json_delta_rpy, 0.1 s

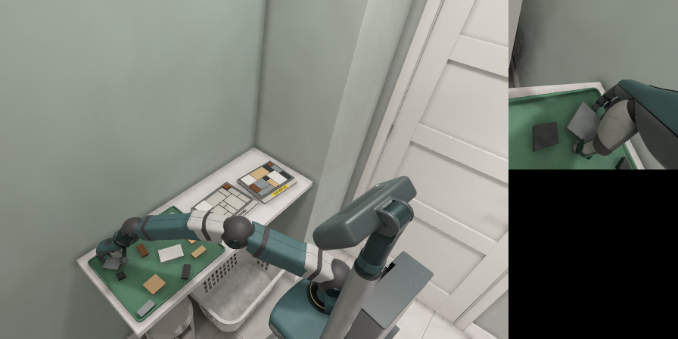R 655 498 18, 2 -2 -100, 75 66 1, 43, tips 15 8 124, 15 87 126, 7 43 73. Base. Camera -173 604 1109, 55 -52 -65, -64 -76 7

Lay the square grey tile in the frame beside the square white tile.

{"arm": {"grip": 0.38, "thumb": {"thumb_x": 0.0, "thumb_y": 1.0, "thumb_z": 0.0}}}
